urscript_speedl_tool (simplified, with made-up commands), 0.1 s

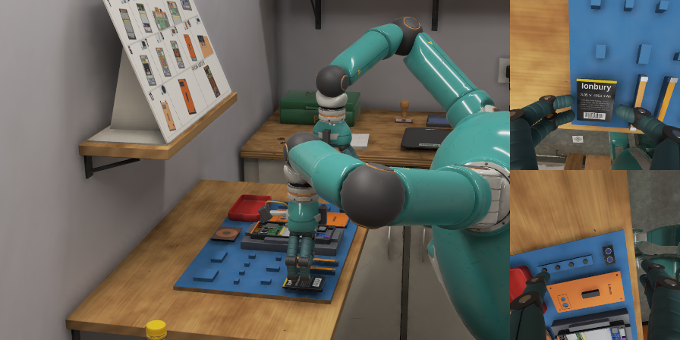R 162 621 1843, 0 100 0, 91 0 -40, 126, tips 0 -75 146, 12 74 147, -12 74 147. L 77 665 1444, 0 100 -2, 24 2 97, 53, tips 0 36 133, 12 -35 134, -12 -34 134. Base. Camera 1602, -1 30 95, 100 2 0

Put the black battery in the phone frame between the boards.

right: speedl(in_tool([0.000, 0.000, 0.000, 0.00, 0.00, 0.00]), a=5)
right: rq_move(0)
right: set_thumb([0.000, 0.000, 0.000])
right: set_index([0.000, 0.000, 0.000])
right: set_middle([0.000, 0.000, 0.000])
left: speedl(in_tool([0.001, 0.001, 0.018, 0.00, 0.00, 0.00]), a=5)
left: rq_move(147)
left: set_thumb([0.000, 0.000, 0.000])
left: set_index([0.000, 0.000, 0.000])
left: set_middle([0.000, 0.000, 0.000])
set_base([0.000, 0.000, 0.00])
